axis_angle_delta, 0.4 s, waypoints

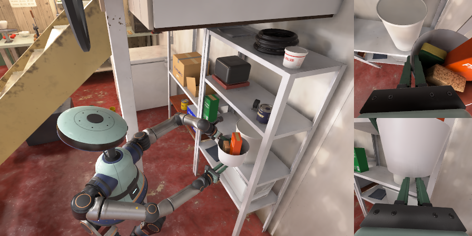R 542 353 980, 41 91 3, 91 -41 2, 16. L 500 465 1066, 50 53 -69, 80 -58 13, 6. Camera 643 -558 1938, -34 74 -59, 91 42 1

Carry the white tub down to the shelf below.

right position: -0.3 0.2 -3.6; rotation: 0.58 -0.61 0.53 0.6; gripper: 1.5
left position: 0.0 0.0 -4.0; rotation: 0.97 0.25 -0.06 0.5; gripper: 0.0
